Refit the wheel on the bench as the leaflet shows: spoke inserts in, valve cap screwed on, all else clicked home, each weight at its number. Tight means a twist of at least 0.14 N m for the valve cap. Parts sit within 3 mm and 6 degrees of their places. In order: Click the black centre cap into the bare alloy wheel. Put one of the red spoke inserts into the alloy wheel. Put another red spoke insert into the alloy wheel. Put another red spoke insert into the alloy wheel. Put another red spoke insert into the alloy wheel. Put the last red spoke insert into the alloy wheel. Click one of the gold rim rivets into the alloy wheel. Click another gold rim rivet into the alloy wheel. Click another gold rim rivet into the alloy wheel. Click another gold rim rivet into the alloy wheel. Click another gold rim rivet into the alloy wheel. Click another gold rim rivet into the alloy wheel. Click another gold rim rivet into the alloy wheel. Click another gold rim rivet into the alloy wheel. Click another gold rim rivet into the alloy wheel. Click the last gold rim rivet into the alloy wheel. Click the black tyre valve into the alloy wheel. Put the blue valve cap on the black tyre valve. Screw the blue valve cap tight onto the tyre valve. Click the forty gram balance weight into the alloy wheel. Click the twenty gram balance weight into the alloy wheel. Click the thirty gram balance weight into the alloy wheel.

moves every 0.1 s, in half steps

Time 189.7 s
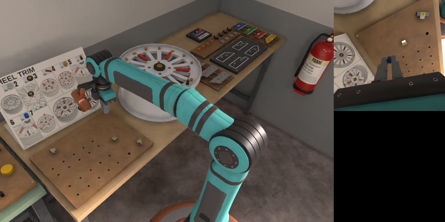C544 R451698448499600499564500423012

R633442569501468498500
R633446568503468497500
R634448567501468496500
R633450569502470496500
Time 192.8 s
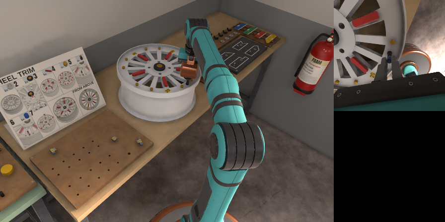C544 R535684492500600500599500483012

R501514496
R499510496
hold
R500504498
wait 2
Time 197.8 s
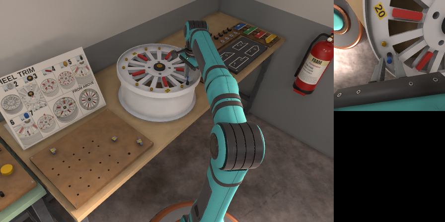C544 R535685492500600500436500577022

R500498497500370500500
R500498497500370500500
R500496496502370499500
R501496498502370499500
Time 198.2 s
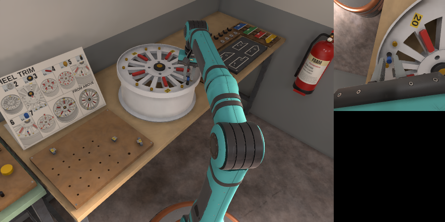C544 R535685492500600500400500507022

R500498496500370500500
R500498498500370500500
R499498497500370500500
R499496497500370500500
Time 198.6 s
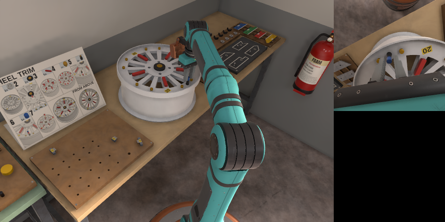C544 R535685492500600500427501432022

R500496497500370500500
R500498497500370500500
R501498497500370500500
R500498498500374500500
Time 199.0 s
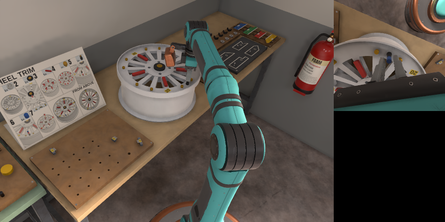C544 R535685492500600501499501400022

R500498498500410500500
R500498498500454500478
hold
hold
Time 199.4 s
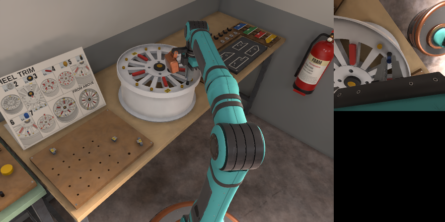C544 R535685492500600501539501408012

hold
R501496498500506500500
R501496498500540500500
R501498498500584500500
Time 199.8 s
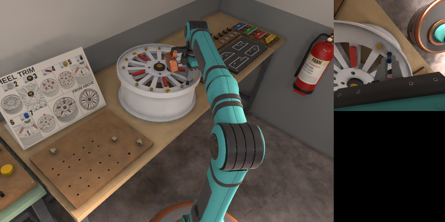C544 R535685492500600500525500403011

R501498498500616500500
R501496496500628500500
R500498496500630500500
R499498496500630500500
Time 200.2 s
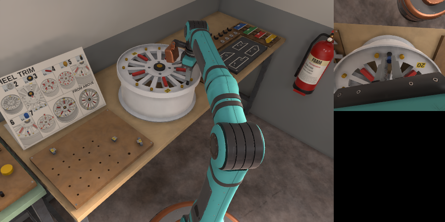C544 R535685492500600500449500414011

R500498496500630500500
R499496496500630500500
R498496496500630500500
R500498496500630500500
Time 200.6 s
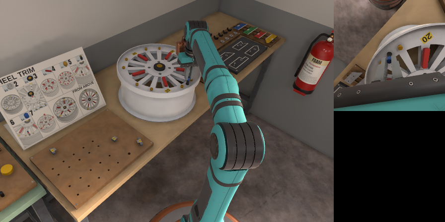C544 R535685492500600500402500478011

R499498496500630500500
R499498496500630500500
R498496496500630500500
R499498496500630500500
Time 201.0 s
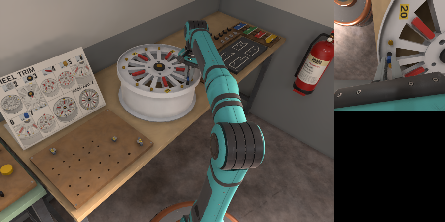C544 R535685492501600500417501556011

R498498496501630502500
R499498496501630502500
R498496496502630501500
R499498497500630500500
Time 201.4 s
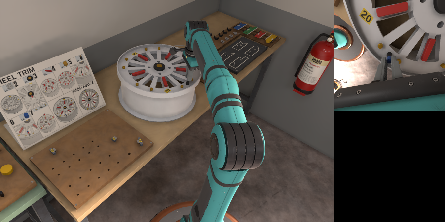C544 R535685492501600500484500599011

R499498498499630502500
R498498498500630502500
R498498498500632502500
R499498498500632500500
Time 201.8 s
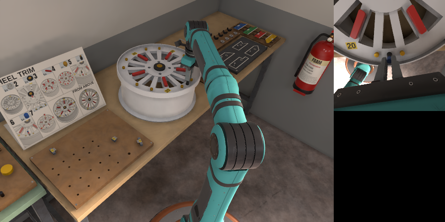C544 R535686492500600500561500579011

R499498498500628500500
R499498499501592501500
R500496497502550501500
hold
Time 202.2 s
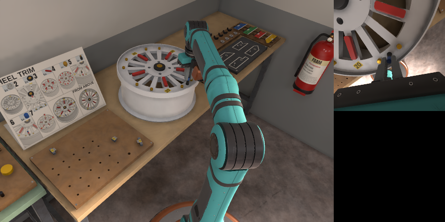C544 R535686492500600500592500539011

hold
hold
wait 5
R499494497500454500510
R499494497500408500500
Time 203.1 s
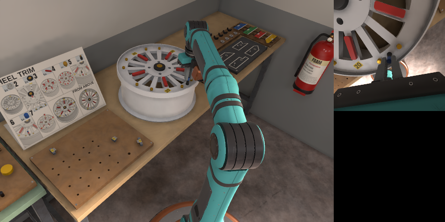C544 R535685492500600500590500544013

R499496497500378500500
R501498496500372500500
R500498497500370500500
R501498497500368500500
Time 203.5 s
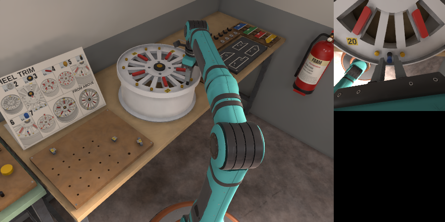C544 R535685492500600499533501595021

R501498497502368499500
R500498496502370500500
R500496496502370500500
R499496498500370500500
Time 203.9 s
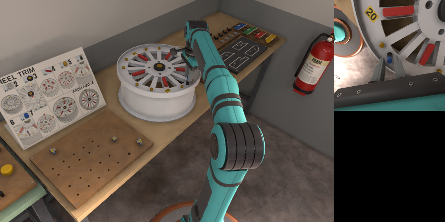C544 R535685492500600500453500588021

R501498498500370500500
R500498497500370500500
R500498497502370499500
R500496496502370499500
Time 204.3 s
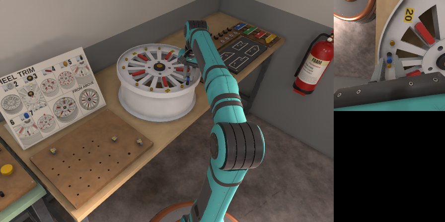C544 R535685492500600500404501526021

R501498496500370500500
R500498498500370500500
R500498498500370500500
R501496498500370500500
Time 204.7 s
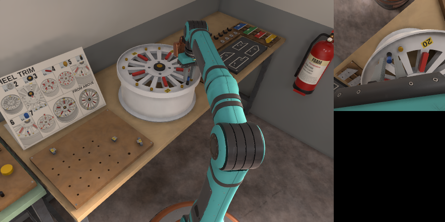C544 R535685492501600500415501448021

R499496497500370500500
R500498497500370500500
R500498497500370500500
R501498497500370500500
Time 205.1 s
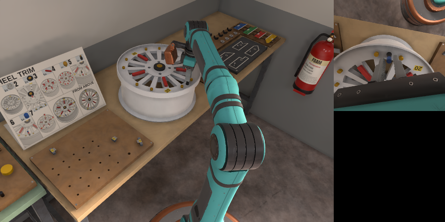C544 R535685492500600501479501402021

R500496498500374500500
R500498498500410500500
R500498498498454500479
hold
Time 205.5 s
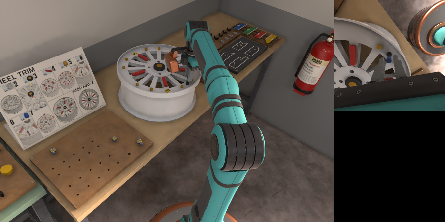C544 R535685492500600500538500407015

hold
hold
R499498497502506501500
R499498497502542501500
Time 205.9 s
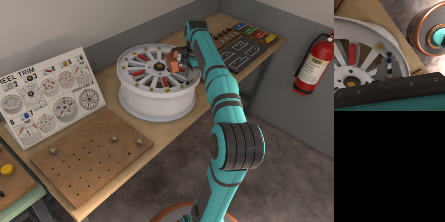C544 R535685492500600500538500407011

R499498497502584501500
R499498497500616500500
R500498498500628500500
R500498496500630500500
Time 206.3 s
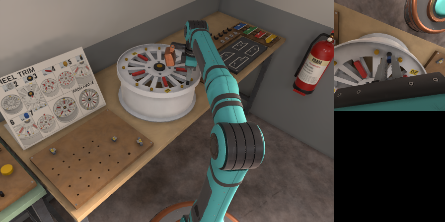C544 R535685492500600500477500403011

R501498496502630500500
R500498496502630499500
R500498497500630500500
R501498496500630500500
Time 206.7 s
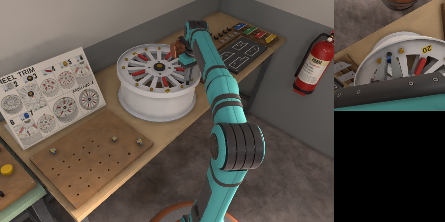C544 R535685492500600500414500450011

R500498496500630500500
R499498496500630500500
R500498496500630500500
R500498496500630500500
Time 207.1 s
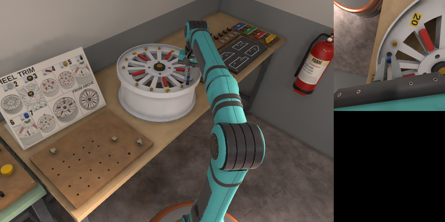C544 R535685492500600500404500528011

R499498496500630500500
R500498496500630500500
R499498496498630501500
R500498497499630502500
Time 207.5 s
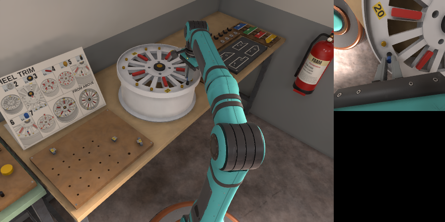C544 R535685492500600501455499589011

R500498496497630501500
R499498496498630499500
R500498496498630500500
R499498496498632500500
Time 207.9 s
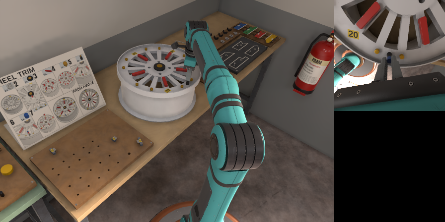C544 R535685492500600500534500594011

R499498496498632501500
R500498496498628501500
R499498496499592501500
R500498497499550502500
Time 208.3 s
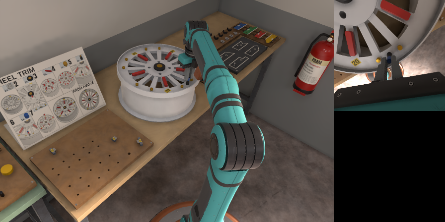C544 R535685492500600500589500545011

hold
hold
hold
R500498496500454500510
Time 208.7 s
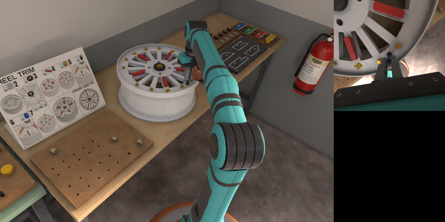C544 R535685492500600500592500538011

R500498496500408500500
R500496496500378500500
R500496497500370500500
R500496497500370500500
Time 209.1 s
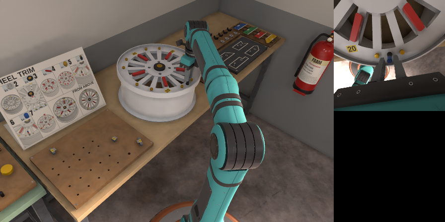C544 R535685492500600500551500586021

R501498497500370500500
R501498497500370500500
R500498496502370500500
R500498498502370500500
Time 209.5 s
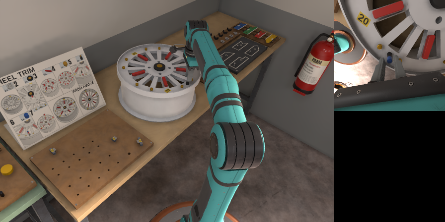C544 R535685492500600499472501596021

R499496496500370500500
R499498497500370500500
R500498497501370498500
R500498497502370499500
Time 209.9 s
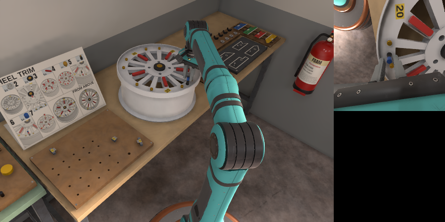C544 R535686492500600500411501546021

R501496497500368500500
R499496498500368500500
R500498498500370500500
R501498496500370500500
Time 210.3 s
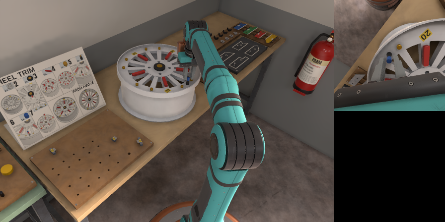C544 R535685492501600500406501466021

R501498496500370500500
R499496497500370500500
R500496497500370500500
R500498497500370500500
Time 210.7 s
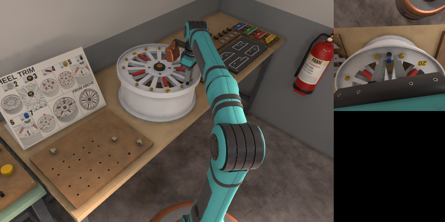C544 R535685492501600501460501408021

R501498497498370501500
R500498498498374500500
R500498498500410500500
R500498498500454500479
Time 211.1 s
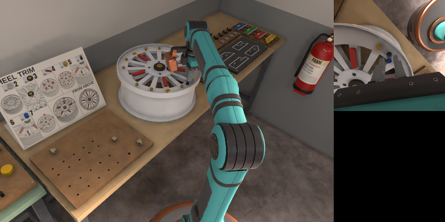C544 R535685492500600500533500406021

hold
hold
hold
hold
R499504497
